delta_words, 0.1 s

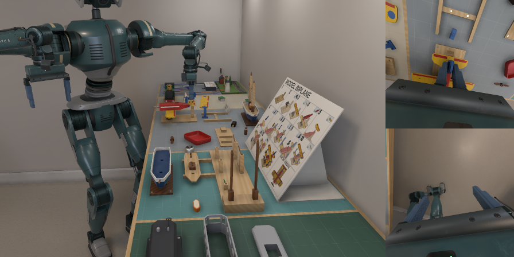R -480 269 1032, -1 100 2, -77 0 -64, 106. L -14 385 1504, 0 100 0, 5 0 -100, 13. Base. Camera 500, -1 34 94, 100 2 0

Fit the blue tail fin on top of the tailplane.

R right 0 L left 2 down 6 away 1 ccw 1 close 5 B500500500
